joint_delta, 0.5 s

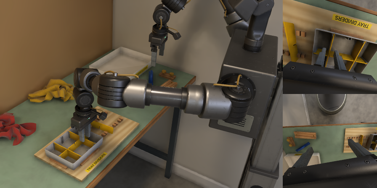R joints 144 12 -131 119 -43 35 -168, 436 -129 308, 0 0 -100, 0 100 0, 110. L joints 94 22 -113 71 -70 10 130, 618 243 66, 0 0 -100, 18 98 0, 26. Torso joints 805. Camera 79 1191 990, 26 -80 -54, -94 -34 6

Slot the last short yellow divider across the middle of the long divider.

R505502501499499505498500 L538444490542501525616500 T496
